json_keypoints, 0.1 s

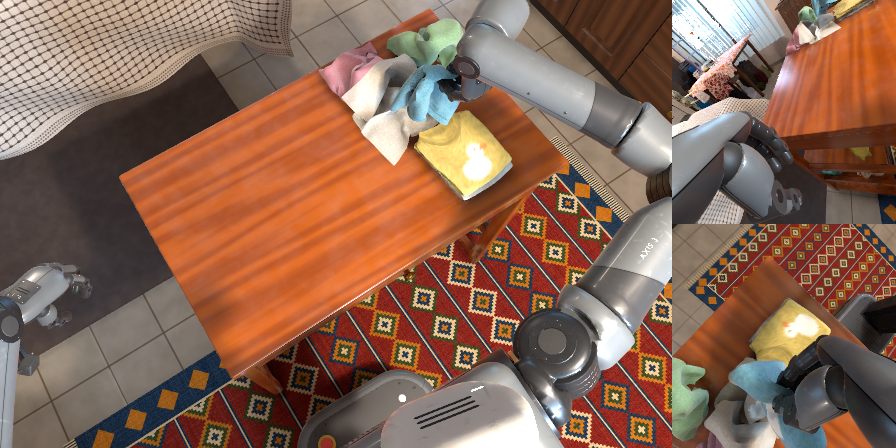R 591 -426 972, 71 6 -70, -69 -7 -72, 0, tips 18 43 121, 25 59 125, 6 58 123, -13 49 119. L 554 364 917, 1 0 -100, -62 78 -1, 29, tips 16 -24 123, 26 -69 124, 6 -70 125, -15 -70 121. Base. Camera 143 74 1834, 32 -17 -93, -50 -87 -1
{"right": {"points": [505.2, -433.8, 1056.0, 597.9, -425.5, 979.5, 584.0, -426.9, 965.2], "thumb": [18.4, 43.4, 121.0], "index": [24.6, 59.2, 124.5], "middle": [5.6, 58.4, 123.5], "ring": [-12.8, 49.4, 119.0]}, "left": {"points": [552.6, 363.6, 1036.8, 538.7, 383.1, 916.7, 569.6, 344.4, 917.0], "thumb": [16.3, -23.9, 123.3], "index": [25.6, -69.5, 124.5], "middle": [5.6, -70.3, 124.7], "ring": [-14.7, -70.5, 121.3]}, "base": [0.0, 0.0, 0.000]}

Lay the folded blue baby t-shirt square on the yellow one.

{"right": {"points": [501.7, -435.6, 1046.3, 600.9, -425.6, 978.8, 588.4, -427.0, 963.2], "thumb": [20.8, 67.2, 108.8], "index": [22.6, 40.1, 116.4], "middle": [5.6, 50.3, 119.9], "ring": [-12.9, 48.8, 118.7]}, "left": {"points": [552.6, 363.8, 1036.8, 538.6, 383.4, 916.6, 569.7, 344.5, 916.9], "thumb": [16.4, -23.9, 123.3], "index": [25.4, -68.7, 124.4], "middle": [5.6, -69.9, 124.6], "ring": [-14.5, -69.7, 121.2]}}
